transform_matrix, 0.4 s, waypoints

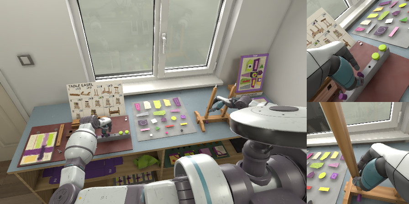R 769 -256 149, 9 64 -76, 99 -12 1, 12, tips 22 41 153, 29 73 154, 6 72 155. L 720 520 89, -1 -3 -100, -91 42 0, 12, tips 22 -35 153, 23 -81 155, 8 -54 93. Base. Camera -140 383 1112, 73 -16 -67, -19 -98 2
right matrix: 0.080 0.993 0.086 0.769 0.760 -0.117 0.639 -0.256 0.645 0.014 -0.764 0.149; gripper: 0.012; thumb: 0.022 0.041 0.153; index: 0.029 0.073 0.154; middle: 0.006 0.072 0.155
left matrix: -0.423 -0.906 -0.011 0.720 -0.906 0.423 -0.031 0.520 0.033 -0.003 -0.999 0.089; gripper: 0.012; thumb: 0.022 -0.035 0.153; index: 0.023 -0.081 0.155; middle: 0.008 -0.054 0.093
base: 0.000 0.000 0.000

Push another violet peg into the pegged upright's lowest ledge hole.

right matrix: 0.084 0.993 0.081 0.769 0.762 -0.117 0.638 -0.255 0.643 0.008 -0.766 0.145; gripper: 0.000; thumb: 0.030 0.069 0.143; index: 0.029 0.051 0.145; middle: 0.006 0.068 0.153
left matrix: -0.423 -0.906 -0.011 0.720 -0.906 0.423 -0.029 0.520 0.031 -0.002 -1.000 0.080; gripper: 0.011; thumb: 0.022 -0.037 0.153; index: 0.023 -0.080 0.155
